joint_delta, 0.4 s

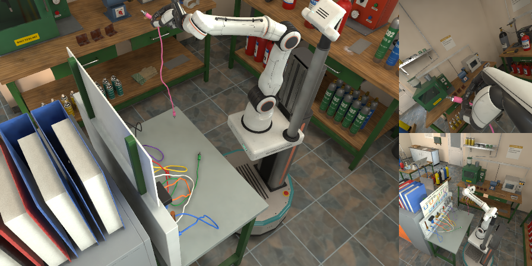R joints 4 -14 92 -95 95 117, 513 -275 663, 71 -55 -44, -61 -79 0, 0, tips 23 56 156, 26 75 158, 9 64 89, -14 61 79, -31 59 72. Torso joints 540. Base. Camera 831 953 1409, -26 -58 -77, -92 39 1

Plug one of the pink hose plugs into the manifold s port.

R448499508462558500500t503516491i503485490m500500500r499501500l501499501 B500500500
